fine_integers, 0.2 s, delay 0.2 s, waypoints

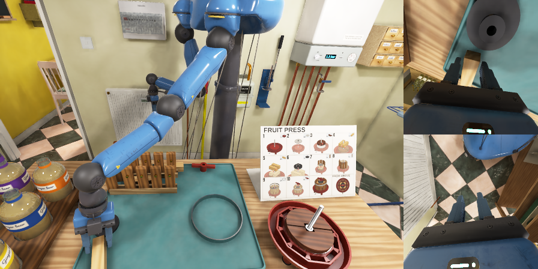R 284 -267 39, 0 0 -100, 0 100 0, 30. L 636 580 38, 12 20 -97, -99 1 -12, 45. Base. Camera 508 967 617, -37 -76 -53, -91 41 5
28412,-26714,3942,-8,-31411,5,3003,63625,58048,3813,-20579,20533,856,4488,0,0,0

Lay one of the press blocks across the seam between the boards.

28405,-26695,3964,-1,-31414,-4,3003,63627,58050,3804,-20431,20688,886,177,-22,24,1
